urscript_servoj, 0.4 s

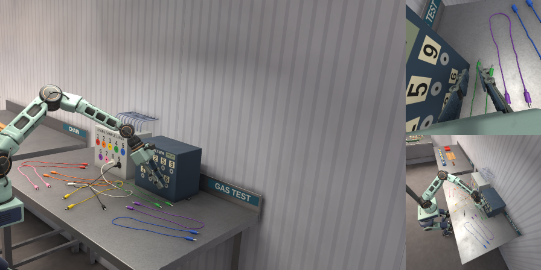R joints -20 50 -58 91 33 30 28, 630 -302 101, 31 -51 -80, -91 -40 -10, 27. Torso joints 297. Base. Camera -485 -1447 741, 75 62 -24, 65 -76 8
servoj([-0.3492, 0.8644, -1.0091, 1.5929, 0.5791, 0.5175, 0.4916])
rq_move(205)
set_torso([0.297])
set_base([0.000, 0.000, 0.0000])

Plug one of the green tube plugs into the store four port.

servoj([-0.2731, 0.9599, -0.9797, 1.5474, 0.6179, 0.4775, 0.5465])
set_base([0.000, 0.000, -0.0001])
